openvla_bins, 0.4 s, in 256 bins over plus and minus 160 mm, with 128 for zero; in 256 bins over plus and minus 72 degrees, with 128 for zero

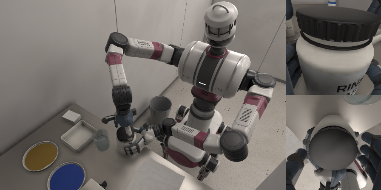R -84 175 928, -1 74 68, -43 -61 66, 95, tips 0 -57 145, 23 56 147, 0 56 147, -23 55 147. L -85 233 980, -95 29 -11, -28 -65 71, 89, tips 0 55 145, 23 -51 146, 0 -52 147, -23 -52 147. Camera 896, 0 -73 -68

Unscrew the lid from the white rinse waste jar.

128 128 128 128 129 128 175 128 135 129 128 125 128 128 125 128 128 125 128 128 128 128 128 128 128 151 128 128 128 128 128 128 128 128 128 128 128 128
